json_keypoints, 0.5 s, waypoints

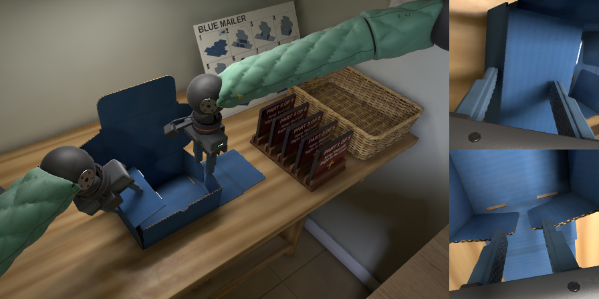R 783 -163 89, 1 0 -100, 100 2 1, 39. L 778 49 100, 19 -49 -85, -8 -87 49, 58. Base. Camera 242 228 751, 57 -48 -67, -59 -80 7
{"right": {"points": [781.6, -163.2, 209.4, 753.3, -164.1, 89.1, 812.4, -162.9, 89.7]}, "left": {"points": [755.2, 108.7, 201.7, 775.0, 15.6, 119.0, 781.2, 83.1, 81.0]}, "base": [0.0, 0.0, 0.000]}

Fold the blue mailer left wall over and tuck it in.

{"right": {"points": [780.4, -156.1, 200.9, 751.0, -157.2, 80.7, 810.9, -155.5, 81.0]}, "left": {"points": [755.3, 108.5, 201.5, 775.2, 15.5, 118.7, 781.4, 83.1, 80.8]}}
